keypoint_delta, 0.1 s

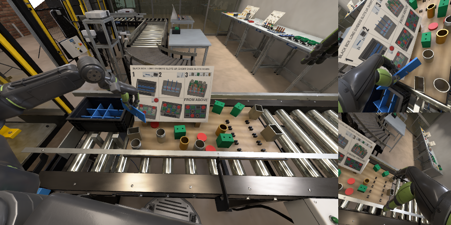R 355 121 244, 0 100 0, 18 0 98, 96, tips 15 -12 123, 21 106 124, 4 106 125, -13 107 122, -28 104 102. L -176 374 387, -7 99 -9, -69 -12 -72, 0, tips 16 -39 124, 24 -55 125, 7 -53 125, -10 -43 56, -22 -42 51. Base. Head 10 47. Camera 558, 0 73 68, 100 0 0

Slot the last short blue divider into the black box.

R500500500t500500500 L457506523501501512499499502t501488496i499505498m499508496r500501500l501501501 B500500500
